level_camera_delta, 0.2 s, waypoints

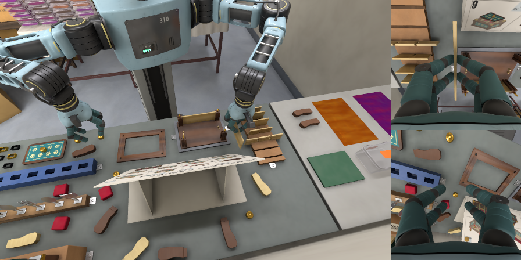R -353 510 347, 0 100 0, 88 0 48, 33, tips 19 -25 131, 19 25 131, -19 25 131, -19 -25 131. L 153 568 409, 0 100 0, -98 0 -19, 0, tips 18 6 130, 19 -8 131, -19 -8 130, -19 7 130. Base. Camera 691, 0 82 57, 100 1 0

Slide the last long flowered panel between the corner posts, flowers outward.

R500500500499500500501t500500500i500501500m500499499r500501500 L500485500500500499500t500473482i500539469m500537470r500464471 B500500500
